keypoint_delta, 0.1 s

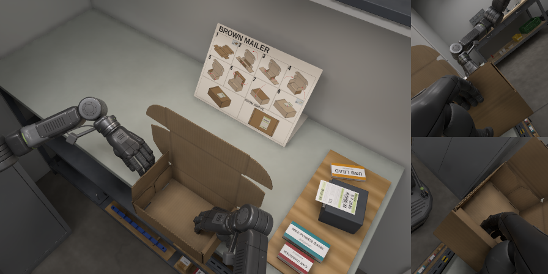R 32 963 372, 4 100 1, -88 3 47, 84, tips 16 -3 124, 21 97 125, 4 96 125, -13 97 122, -28 95 107. L -196 858 535, 31 91 -26, -70 41 59, 44, tips 15 -17 124, 21 -76 125, 4 -77 126, -13 -76 122, -28 -79 109. Base. Camera 1832, 1 79 61, 100 -1 0

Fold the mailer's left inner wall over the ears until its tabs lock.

R497513502511496491503504495t499500500i500500500m497507502r500500500l500502499 L501501503503499496497503502t500501500m500500499r500500500l500500500 B500500500
